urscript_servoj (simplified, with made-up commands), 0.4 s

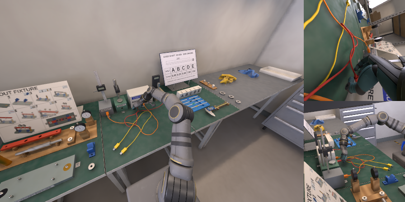R joints 40 54 45 67 8 56 -116, 619 -24 26, 42 0 -91, 0 100 0, 11, tips 15 23 91, 14 57 92, 5 36 62. Torso joints 430. Base. Camera 18 122 594, 71 -33 -63, -42 -91 0
servoj([0.6988, 0.9348, 0.7847, 1.1744, 0.1442, 0.9743, -2.0271])
rq_move(219)
set_thumb([0.015, 0.023, 0.091])
set_index([0.014, 0.057, 0.092])
set_middle([0.005, 0.036, 0.062])
set_torso([0.430])
set_base([0.000, 0.000, 0.0000])

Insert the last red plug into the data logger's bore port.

servoj([0.6924, 0.9397, 0.7822, 1.1587, 0.1420, 0.9828, -2.0239])
rq_move(246)
set_thumb([0.015, 0.027, 0.091])
set_index([0.015, 0.049, 0.092])
set_base([0.000, 0.000, -0.0001])
